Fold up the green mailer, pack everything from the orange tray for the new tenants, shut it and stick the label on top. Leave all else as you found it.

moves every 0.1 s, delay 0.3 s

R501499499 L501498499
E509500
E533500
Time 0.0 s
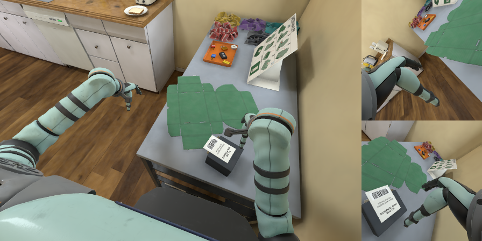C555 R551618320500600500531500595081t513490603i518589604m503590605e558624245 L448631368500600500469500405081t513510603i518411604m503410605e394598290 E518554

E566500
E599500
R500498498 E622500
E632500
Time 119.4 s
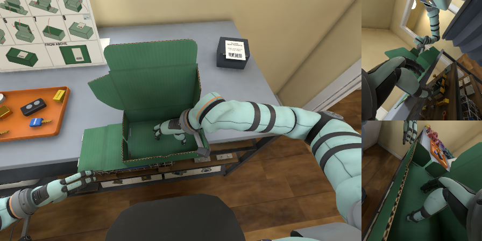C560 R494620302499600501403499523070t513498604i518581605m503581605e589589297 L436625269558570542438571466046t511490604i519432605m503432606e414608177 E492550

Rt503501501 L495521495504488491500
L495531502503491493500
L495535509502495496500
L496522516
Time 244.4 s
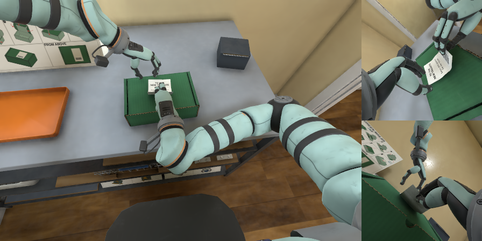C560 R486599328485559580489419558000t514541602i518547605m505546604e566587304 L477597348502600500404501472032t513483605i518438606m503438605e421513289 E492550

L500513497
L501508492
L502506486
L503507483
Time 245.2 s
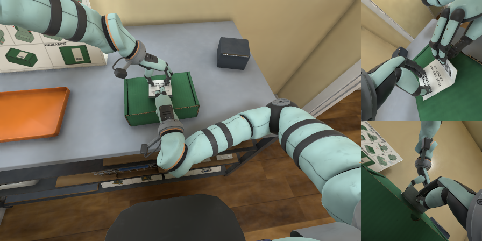C560 R486601328485558580489418557000t514541602i518547604m505546604e566588304 L484603345500600501404500473032t508483604i517439605m503439605e428516292 E492550

Lt509500501
Lt509500501
hold
R501497499501500500500t501519489i498479488m499489493 Lt508500500i500499500
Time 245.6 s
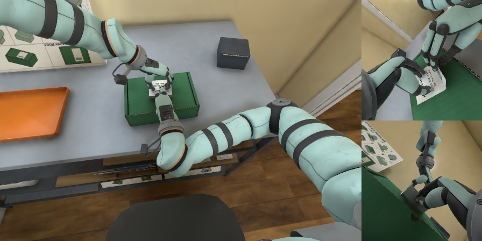C560 R486601328485558580489419557000t514541602i518547604m505546604e566588304 L484603340500600501404500473031t510483604i518439605m503439605e427514291 E492550

Rt500507497i499493497m499496498 Lt509501500i500498500
Rt500499500i500501500m500501500
Rt500499500i500502500
Rt500499500i500502500m501502500 Lm500498502
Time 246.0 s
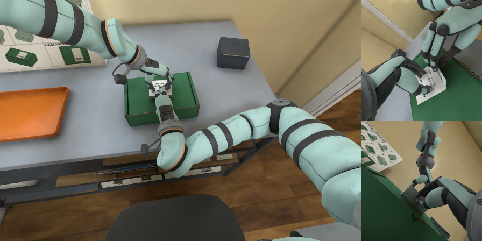C560 R486601328485558580489418557000t514540602i518547604m506546604e566588304 L484603340500600501404500473031t511483604i518439605m503439605e427514291 E492550

Rt500499500i500502500m501503500 Lt507500501i501498501
Rt499493500i500506500m500506500
Rt499486501i500507501m499507501 Lt505500501
Rt498484501m498505500
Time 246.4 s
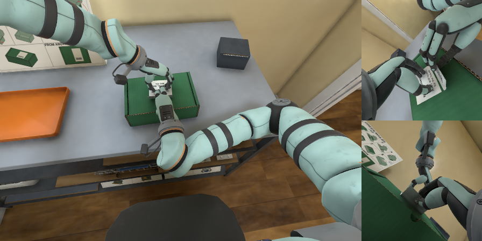C560 R486600328485557581489418556000t514537603i518549605m506548605e566588304 L484603340500600501404500473032t514483604i518439605m503439605e427514291 E492550

Rt498484501i500502500 Lt504501500
R500499501t497486501m499501500 Lt503501500i500499500
R501493501t497489501 L500508497499500500500m501497501
R501486500t497492501e500494505 Lt502501500
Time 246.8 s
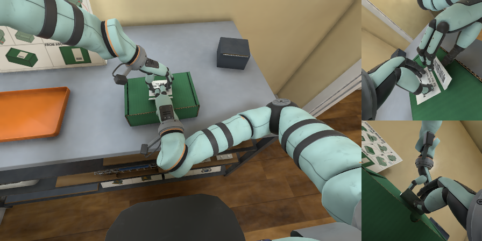C560 R486600328485557581489418556016t514527603i518556605m505555605e566588304 L484603341500600501404500473032t515483605i518438606m503439605e426514292 E492550

R501482497t497497501e499494505 Li499499500
R502480495t497501500e499496502 Lt500501501
R502479493t498506500e499498501 Lm500497502
R501478491t498511499e498499501 Lt496501501
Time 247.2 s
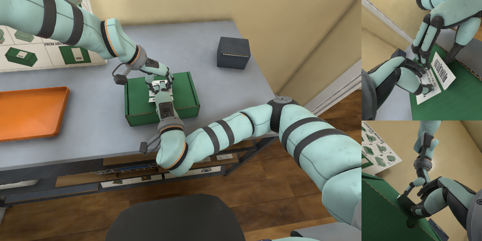C560 R486596328485558580489418556030t513513605i518555605m504556605e566587305 L485603340500600501404500473032t516483604i518438605m504439605e427513291 E492550

R501477491t499517499e497499500
R501477491t499523498 Lt492501500
R501482492t499527497 Lt490502500m499497501
Rt499531496 Lt489502500i500500501
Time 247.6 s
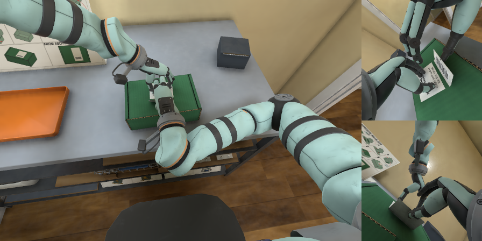C560 R487590326485557581489418556039t512504605i518555605m504556605e565586305 L485602339500600500404500473032t521483605i517438605m504438605e427513291 E492550

Rt500533494 Lt487501500i500500501m499497501
Rt501514497 Lt492500500
Rt501496501 Lt497500500
Rt501490503
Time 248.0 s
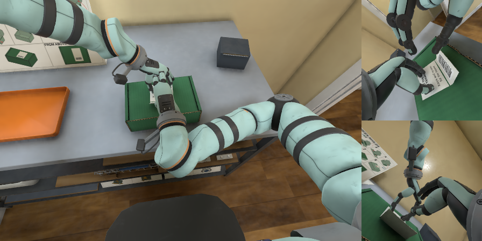C560 R487585325485556581489417555020t511523604i518555605m504556605e565586306 L485603340500600500404500473033t514484605i518438605m504438605e427513291 E492550

R499500502 Li501500500
R499501503
hold
Lt498500500
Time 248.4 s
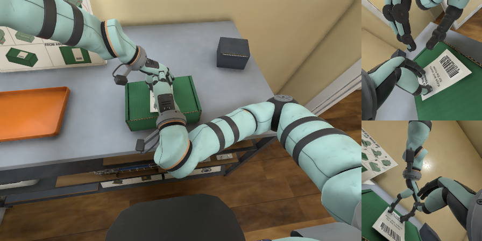C560 R487585325485557581489418556017t512526604i518555605m504556605e564586306 L485603340501600501404501473033t512483604i517438606m503438605e426514292 E492550

Lt499500500i500501499
hold
R501500502499500500500
R513502508494500499500
R526504514488500498500e532487502 Li500499501m499498502
R533504517486500498500e539480502
